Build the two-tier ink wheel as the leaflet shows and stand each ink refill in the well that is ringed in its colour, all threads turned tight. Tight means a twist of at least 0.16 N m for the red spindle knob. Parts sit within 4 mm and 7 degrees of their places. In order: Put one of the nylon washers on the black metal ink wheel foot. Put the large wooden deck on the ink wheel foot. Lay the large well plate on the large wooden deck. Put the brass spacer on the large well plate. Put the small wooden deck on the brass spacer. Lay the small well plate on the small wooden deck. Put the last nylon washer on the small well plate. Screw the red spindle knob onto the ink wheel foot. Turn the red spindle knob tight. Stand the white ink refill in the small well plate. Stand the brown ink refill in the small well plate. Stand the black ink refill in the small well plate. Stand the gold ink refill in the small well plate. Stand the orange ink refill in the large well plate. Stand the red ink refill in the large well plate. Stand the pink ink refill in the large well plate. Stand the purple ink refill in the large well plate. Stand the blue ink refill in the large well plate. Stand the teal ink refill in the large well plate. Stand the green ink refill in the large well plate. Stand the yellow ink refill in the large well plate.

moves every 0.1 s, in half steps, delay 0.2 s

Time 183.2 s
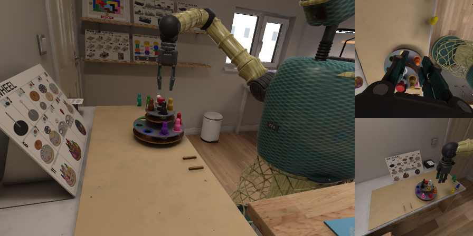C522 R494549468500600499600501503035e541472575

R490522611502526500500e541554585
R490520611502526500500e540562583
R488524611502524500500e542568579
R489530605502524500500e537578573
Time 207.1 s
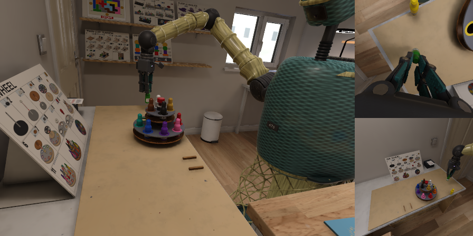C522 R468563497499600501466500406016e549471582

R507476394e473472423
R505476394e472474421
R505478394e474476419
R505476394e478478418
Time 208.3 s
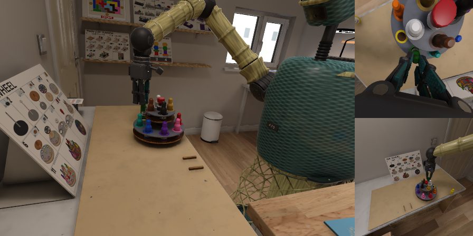C522 R471562448500600500467500406016e534460541

R500510500502500500500
R500522502
R500530500
R500530502e488512500
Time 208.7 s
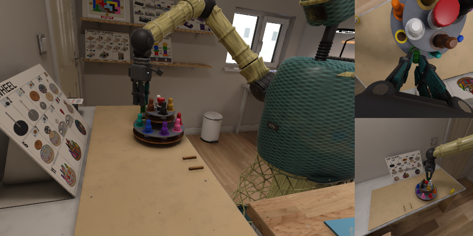C522 R471564448500600501467500406016e533460540

R500530502e488512502
R500526500e492510499
R502516498e495504497
Re498500498
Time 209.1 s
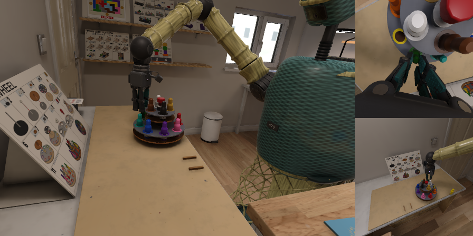C522 R471571448500600500467500406016e531462540

R502500500
hold
R500500500
hold
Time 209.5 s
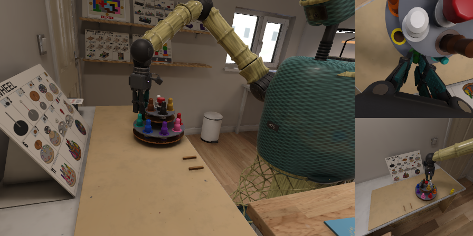C522 R471572448500600501467500406016e530463539

R500500500500500502515
hold
R502498498500500500500
R502498498
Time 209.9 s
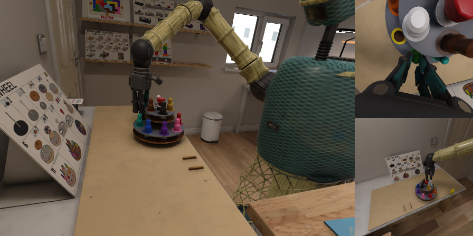C522 R471572448499600501467500406026e530463539

R502486500
R503460504
R508440513500506500500e525482523
R518438530500512500500e536480537
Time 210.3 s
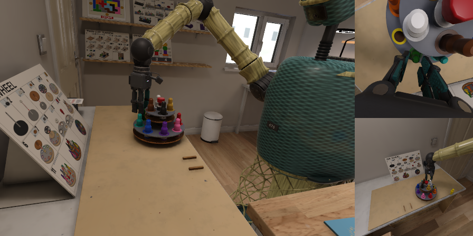C522 R471570448499600501467500406031e531462539

R530454552500520500504e546478552
R543478577500528500500e556478567
R552496592500536500500e561480574
R556504597500538500500e566484577
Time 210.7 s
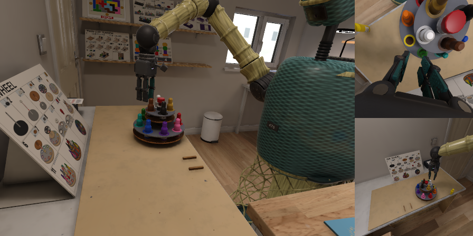C522 R475559457499600500456500410034e538458547

R556504597500538498500e570488577
R556504597500538498500e571492575
R554504597502538500500e575494572
R556506597502538500500e577496570
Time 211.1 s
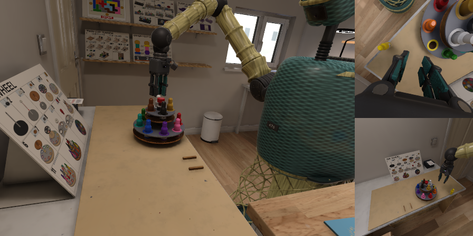C522 R487560478499600499433499426035e553454564

R548514584502532498500e554526581
R535528564502524498500e514572597
R522544543502516500500e488586587
R511550523502508500500e480554543
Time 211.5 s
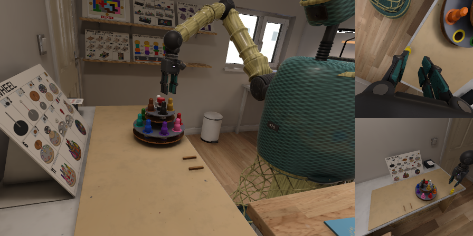C522 R498562497499600499417498445035e567456581

R505538505e483518507
R503518495e490504497
hold
hold
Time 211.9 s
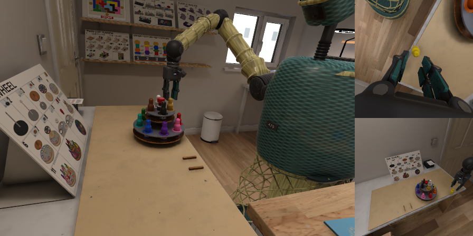C522 R500571502499600500414499450035e565468593

hold
hold
hold
R501498494
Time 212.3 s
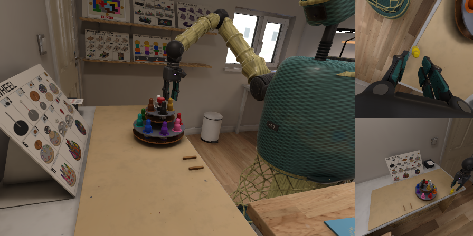C522 R500571502499600500414499449035e564468593

hold
hold
hold
R502498500
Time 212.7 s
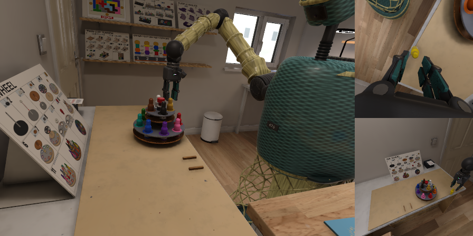C522 R500571501499600500414499449035e564468593

R502500500
R500514500
R500528498
R502532498e485508494
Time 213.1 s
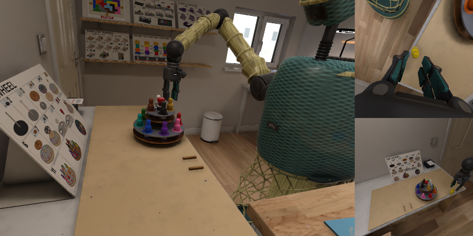C522 R500571501499600500414499449035e564468593

R502530500e486510498
R500518500e492506499
Re496502499
R502500500
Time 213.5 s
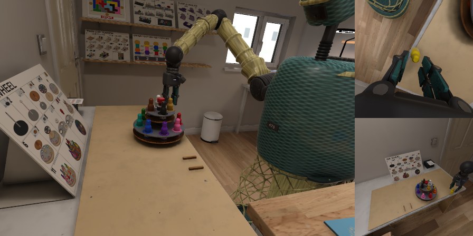C522 R500578501499600500414499449035e561469592

R502498500500500500474
R502500500
hold
hold
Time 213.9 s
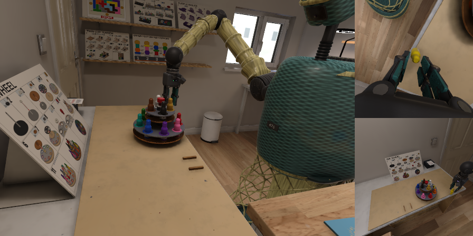C522 R500578501499600500414499449021e561470592

hold
hold
R499478496
R497456490e511488494
R489438469e503478477
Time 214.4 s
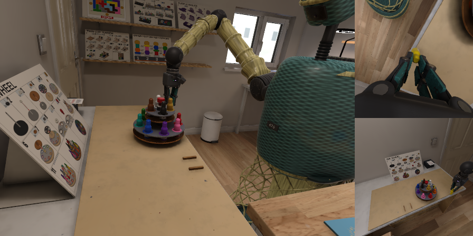C522 R500578501499600500414499449016e561470592

R480436446e487468455
R471448425e470462434
R465460414e459464423
R465466410500500500500e456470419
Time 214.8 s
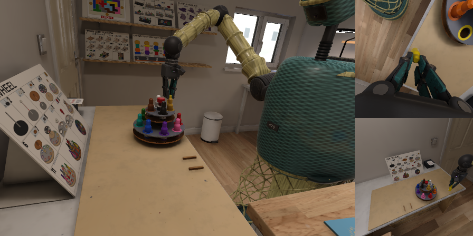C522 R497565493499600500414499449016e562465587

R465466410e460474421
R465468414e465478422
R468472416e465482426
R474494431e467492438
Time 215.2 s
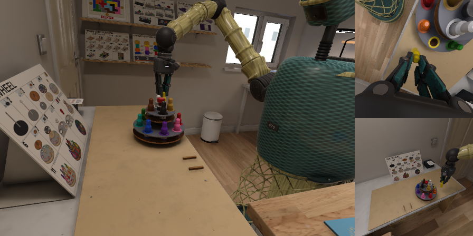C522 R490558474500600501414500449016e553457569

R479518451e469500452
R488534473e474508471
R495536491e482510486
R500524498
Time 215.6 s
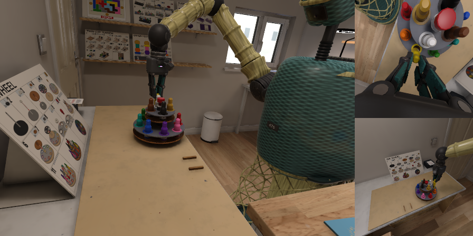C522 R484558460500600501414500449016e546455555

hold
hold
R500500500
hold
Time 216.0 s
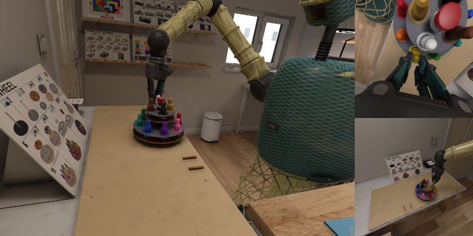C522 R484562460499600500414500449016e543456553

R500502500
R500502502
hold
hold
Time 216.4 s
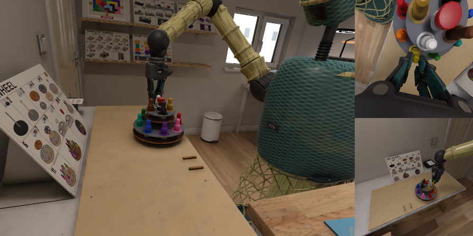C522 R484563460499600500414500449016e543456553

hold
R502510500
R500520500
R500528500
R500530500e488510500
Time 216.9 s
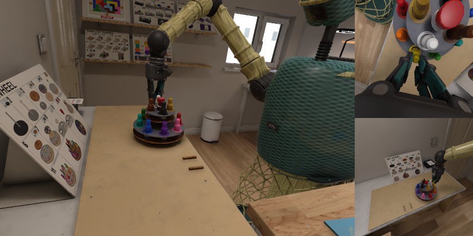C522 R484563460499600500414499449016e543456553

R502528500
R502526500
R502516500
hold
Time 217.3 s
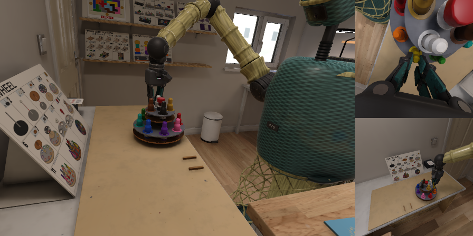C522 R484570460499600500414500449016e541458552

hold
hold
R500500500500502500515
hold
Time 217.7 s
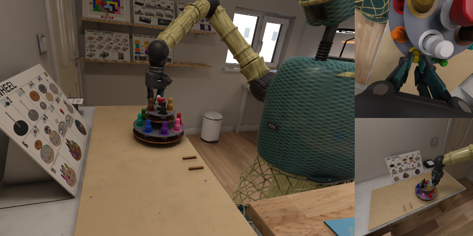C522 R484572460499600500414499449016e540458551

hold
hold
R500496500
R500476498
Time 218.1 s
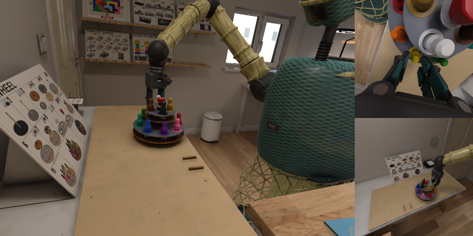C522 R484572460499600500413499450031e540458551

R500452498e516490512
R500424502e525486521
R499406506e533482521
R497400510e535482521
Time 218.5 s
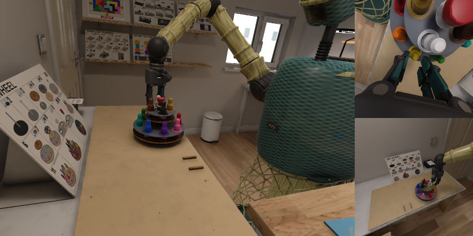C522 R484567460499600500413499450031e542457552

R494400515e535484521
R491400522e533486521
R493408523502498500500e529488520
R493430519
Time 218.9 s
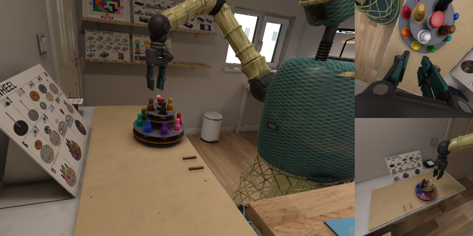C522 R483546463499600500413499450031e550453558

R494452513
R499478506
R500492500
hold
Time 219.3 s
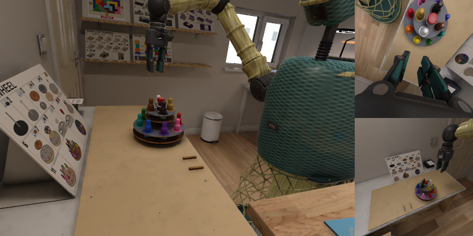C522 R482530467499600500414499449031e555451561

hold
R500500500
hold
hold
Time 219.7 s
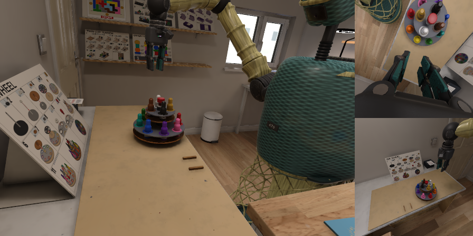C522 R482529467499600501414499449031e555451561

hold
hold
hold
hold
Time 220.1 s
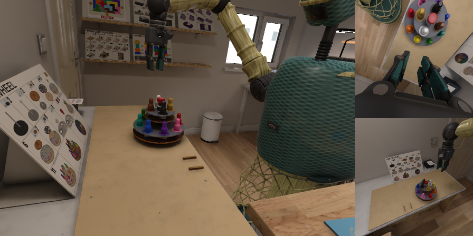C522 R482529467499600501414499449031e555451561

hold
hold
hold
hold
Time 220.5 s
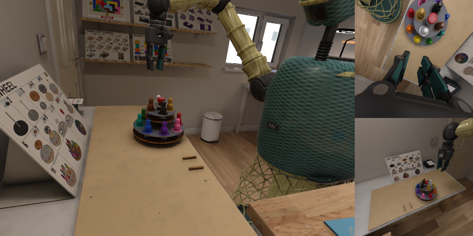C522 R482529467499600501414499449031e555451561

done
